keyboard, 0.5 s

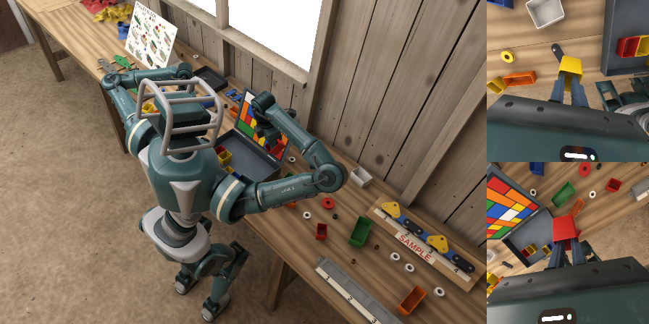R 108 923 848, 20 98 7, 37 -1 -93, 14. L -235 1094 1217, 0 100 0, 37 0 -93, 14. Base. Camera 1274, 1 77 64, 100 -1 0

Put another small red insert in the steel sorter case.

R> z3 L> z4 B 11 -16 -3.2
